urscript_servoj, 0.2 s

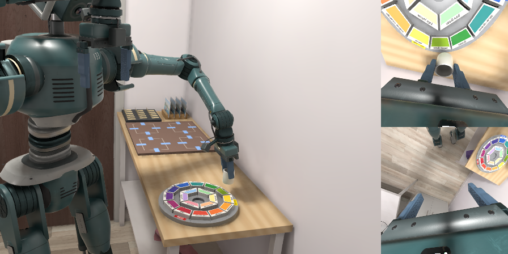R joints 137 33 -98 106 -47 97 -107, 336 -105 503, 0 0 -100, 0 100 0, 110. L joints 69 79 -98 106 -116 63 -90, 391 446 94, 12 16 -98, -81 59 0, 40. Torso joints 489. Base. Camera 963 -700 683, -52 79 -32, 82 57 7
servoj([2.3992, 0.5830, -1.7102, 1.8526, -0.8203, 1.6962, -1.8726]) # right
rq_move(0) # right
servoj([1.2117, 1.3751, -1.7135, 1.8462, -2.0200, 1.1033, -1.5723]) # left
rq_move(161) # left
set_torso([0.489])
set_base([0.000, 0.000, 0.0000])

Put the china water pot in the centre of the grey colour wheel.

servoj([2.4002, 0.5833, -1.7095, 1.8505, -0.8196, 1.6980, -1.8738]) # right
servoj([1.2607, 1.3219, -1.7924, 2.0060, -2.1006, 1.1698, -1.3507]) # left
rq_move(170) # left
set_torso([0.488])
set_base([0.000, 0.000, 0.0001])
